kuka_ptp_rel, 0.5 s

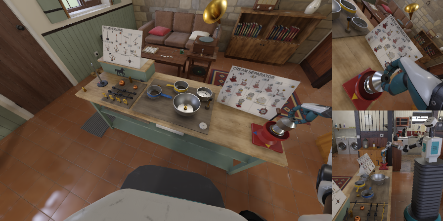R joints 39 51 60 60 -75 -34, 512 -606 231, 0 0 -100, 98 18 0, 24, tips 15 28 125, 24 66 125, 6 67 125, -10 43 56, -22 42 51. Torso joints 397. Base. Camera 73 6 733, 61 11 -79, 17 -99 -1

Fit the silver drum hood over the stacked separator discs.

PTP_REL {A1 -0.84, A2 -0.76, A3 -1.46, A4 0.05, A5 1.81, A6 -1.32}
GRIP(8.9)
